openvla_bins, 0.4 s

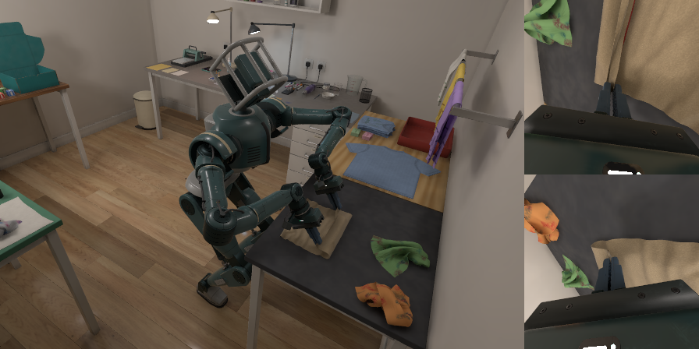R 198 235 1084, 47 84 27, -73 21 65, 2. L 309 130 1249, 42 89 19, -74 21 64, 6. Base. Camera 1592, 6 -82 -57

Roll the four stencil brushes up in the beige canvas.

129 137 134 128 128 128 0 128 136 133 128 128 128 13 128 128 128
